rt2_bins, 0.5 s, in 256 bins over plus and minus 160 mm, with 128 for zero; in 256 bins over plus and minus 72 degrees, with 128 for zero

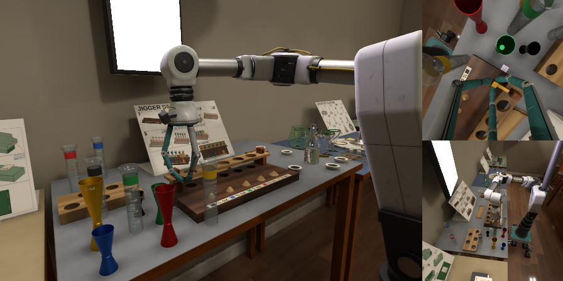R 414 279 87, 0 0 -100, 99 15 0, 11, tips 0 -9 200, 12 7 201, -12 6 201. Base. Camera -118 486 308, 86 -46 -21, -48 -88 -3

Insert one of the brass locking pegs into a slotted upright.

0 137 129 128 128 128 129 255 128 128 128 128 128 128 128 128 128 128 128 128
